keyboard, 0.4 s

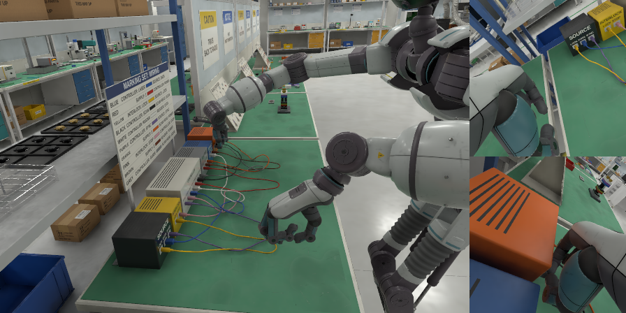R -100 631 1556, 0 100 0, 28 0 96, 0, tips 22 51 133, 28 69 136, 9 56 78. L 99 489 605, 0 100 -1, 100 0 4, 10, tips 24 -37 133, 26 -80 135, 8 -54 93. Base. Camera 675, -2 40 92, 100 5 0

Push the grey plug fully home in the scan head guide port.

R> a1 f2 s1 thumb -4 -36 17 index -6 32 15 middle 0 -1 9
